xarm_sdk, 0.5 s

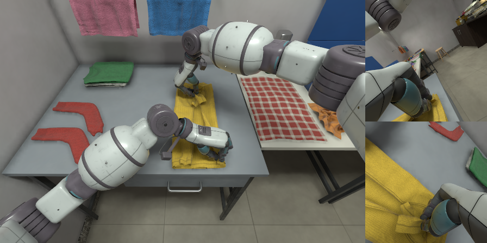R 876 -52 822, 15 -46 -87, 4 89 -46, 0, tips 21 48 154, 30 66 155, 6 64 154. L 542 -129 810, 0 -36 -93, 0 93 -36, 0, tips 20 -44 154, 30 -62 155, 6 -62 154. Base. Head 0 49. Camera 225 1 1354, 66 0 -75, 0 -100 0
right.set_servo_cartesian([875.9, -51.9, 822.4, -152.0, 8.8, -177.8])
right.set_gripper_position(0)
right.move_thumb(20.8, 48.2, 153.5)
right.move_index(30.2, 65.9, 155.5)
right.move_middle(6.0, 63.6, 153.8)
left.set_servo_cartesian([542.1, -128.9, 809.8, -159.1, 0.1, 179.8])
left.set_gripper_position(0)
left.move_thumb(19.9, -44.4, 153.6)
left.move_index(29.7, -62.1, 154.6)
left.move_middle(5.8, -62.4, 153.9)
base.move(0.0, 0.0, 0.0)
head.move(-0.1, 48.6)

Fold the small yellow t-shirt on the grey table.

right.set_servo_cartesian([875.9, -39.4, 822.4, -171.3, 9.6, -177.6])
right.set_gripper_position(263)
right.move_thumb(21.3, 28.7, 153.0)
right.move_index(29.9, 87.2, 154.3)
right.move_middle(6.0, 86.1, 154.0)
left.set_servo_cartesian([541.7, -117.0, 812.6, -173.9, 0.1, 179.8])
left.set_gripper_position(262)
left.move_thumb(21.2, -29.8, 152.9)
left.move_index(29.6, -87.0, 154.3)
left.move_middle(5.9, -86.7, 154.2)
base.move(0.0, -0.1, 0.0)
